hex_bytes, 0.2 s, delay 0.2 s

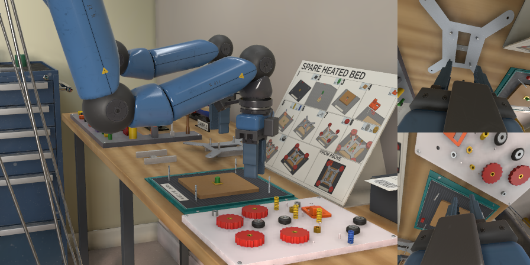R 116 337 1233, -1 100 0, -47 -1 -88, 27. L 57 337 1698, 0 100 -1, 36 0 -93, 54. Base. Camera 405, 0 20 98, 100 0 0

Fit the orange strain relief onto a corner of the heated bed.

8738097F88007F99CDB678627637FF8008008006DB800800800
